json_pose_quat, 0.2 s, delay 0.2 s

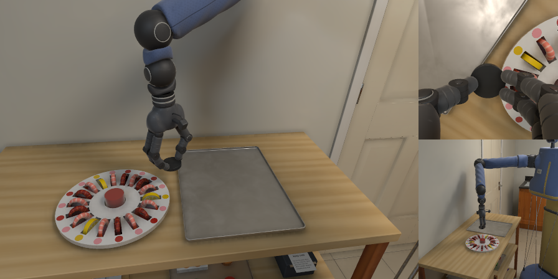R 743 -198 105, -3 -7 -100, 39 92 -7, 34, tips 0 -27 176, 15 29 178, -15 29 178. Base. Camera 343 381 567, 37 -79 -49, -89 -45 3
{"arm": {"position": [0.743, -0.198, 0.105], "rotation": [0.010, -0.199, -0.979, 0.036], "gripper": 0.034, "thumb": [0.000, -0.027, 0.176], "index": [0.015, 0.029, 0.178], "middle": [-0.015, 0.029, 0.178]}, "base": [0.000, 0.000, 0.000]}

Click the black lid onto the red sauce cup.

{"arm": {"position": [0.796, -0.104, 0.106], "rotation": [0.011, -0.199, -0.979, 0.047], "gripper": 0.019, "thumb": [0.000, -0.020, 0.173], "index": [0.015, 0.024, 0.177], "middle": [-0.015, 0.024, 0.177]}}
